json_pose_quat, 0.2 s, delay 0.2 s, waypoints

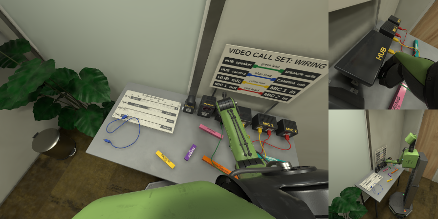R 447 -408 35, 27 14 -95, -42 -87 -25, 6, tips 13 36 124, 24 57 125, 6 58 125, -10 43 56. Base. Head -9 57. Camera 117 -10 761, 54 -8 -84, -15 -99 0
{"arm": {"position": [0.447, -0.408, 0.035], "rotation": [0.102, -0.960, 0.231, -0.119], "gripper": 0.006, "thumb": [0.013, 0.036, 0.124], "index": [0.024, 0.057, 0.125], "middle": [0.006, 0.058, 0.125], "ring": [-0.010, 0.043, 0.056]}, "base": [0.000, 0.000, 0.000], "head": [-0.150, 1.000]}

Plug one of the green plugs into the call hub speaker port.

{"arm": {"position": [0.443, -0.405, 0.031], "rotation": [0.107, -0.965, 0.230, -0.059], "gripper": 0.016, "thumb": [0.014, 0.030, 0.125], "index": [0.023, 0.062, 0.125], "middle": [0.006, 0.063, 0.126]}, "head": [-0.148, 1.000]}
